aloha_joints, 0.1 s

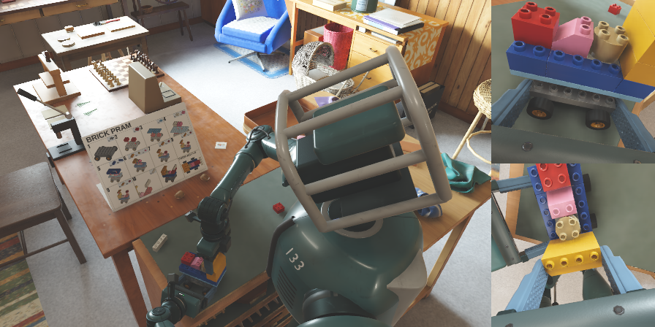R joints 49 58 -75 130 -120 88 -90, 311 -204 144, 2 0 -100, -34 -94 -1, 63. L joints 43 -3 -81 46 122 -50 80, 368 -193 39, -30 -85 -44, -94 34 0, 95. Torso joints 460. Base. Camera 169 450 1055, 6 -77 -64, -100 -7 -1
[0.753, -0.053, -1.410, 0.798, 2.133, -0.875, 1.394, 0.86, 0.863, 1.011, -1.313, 2.274, -2.087, 1.528, -1.567, 0.57, 0.460, 0.000, 0.000, 0.000]

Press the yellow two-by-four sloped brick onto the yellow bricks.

[0.756, -0.057, -1.414, 0.790, 2.131, -0.878, 1.404, 0.75, 0.855, 1.014, -1.318, 2.262, -2.084, 1.513, -1.577, 0.49, 0.458, 0.000, 0.000, 0.000]
